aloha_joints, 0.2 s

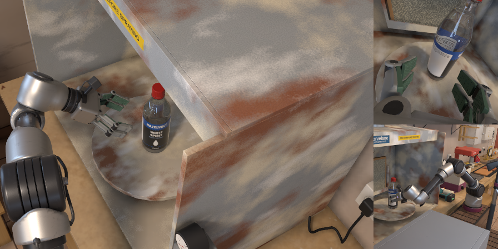R joints -76 48 78 -59 77 125, 659 517 180, 78 -32 -53, -38 -93 0, 83. Camera 270 -260 1283, 38 48 -79, 85 -52 9
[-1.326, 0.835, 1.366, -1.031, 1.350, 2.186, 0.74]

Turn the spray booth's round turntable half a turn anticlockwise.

[-1.298, 0.912, 1.185, -0.927, 1.281, 2.021, 0.39]
